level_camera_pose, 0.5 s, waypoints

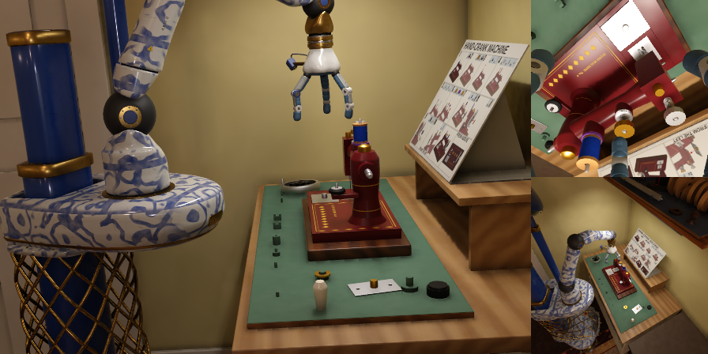R 125 205 1500, 1 100 -1, 94 0 33, 119, tips 0 -69 147, 58 34 147, -58 34 147. Base. Camera 482, -2 23 97, 100 7 0
R531551625501600499594500533119t500500500i500500500m500500500 B500500500

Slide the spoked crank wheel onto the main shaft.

R520564653500600499598500479127t500496500i504502500m496502500
